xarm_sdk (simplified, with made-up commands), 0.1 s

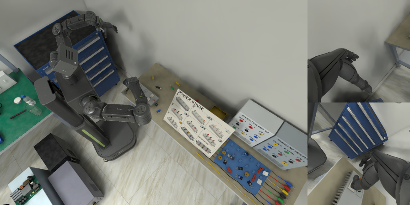R 355 -51 108, 12 2 -99, -22 98 -1, 17, tips 14 18 90, 14 60 92, 6 36 62, -8 34 55, -18 33 50. L 448 331 312, 0 0 -100, -100 0 0, 81, tips 13 10 103, 18 -89 104, 3 -90 105, -11 -90 102, -24 -88 86. Base. Camera 185 -806 1211, 21 43 -88, 84 -54 -7
right.set_servo_cartesian([354.6, -51.0, 108.3, -179.7, 7.2, -167.1])
right.set_gripper_position(182)
right.move_thumb(13.8, 18.4, 90.2)
right.move_index(13.8, 60.0, 91.7)
right.move_middle(5.5, 36.4, 62.0)
right.move_ring(-7.9, 34.1, 54.9)
right.move_little(-18.0, 32.5, 49.7)
left.set_servo_cartesian([448.1, 330.9, 312.4, 179.9, -0.1, -90.0])
left.set_gripper_position(850)
left.move_thumb(12.6, 10.4, 103.3)
left.move_index(17.7, -89.1, 104.2)
left.move_middle(3.4, -89.5, 105.2)
left.move_ring(-10.5, -90.1, 102.1)
left.move_little(-23.7, -87.9, 85.7)
base.move(0.0, 0.0, 0.0)

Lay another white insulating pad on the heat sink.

right.set_servo_cartesian([355.3, -51.3, 116.2, -179.6, 7.1, -167.1])
right.set_gripper_position(183)
right.move_thumb(13.8, 18.3, 90.1)
right.move_index(13.6, 60.1, 91.6)
right.move_middle(5.5, 36.4, 62.1)
right.move_little(-17.8, 32.5, 49.8)
left.set_servo_cartesian([448.2, 330.9, 312.4, 179.9, -0.1, -90.0])
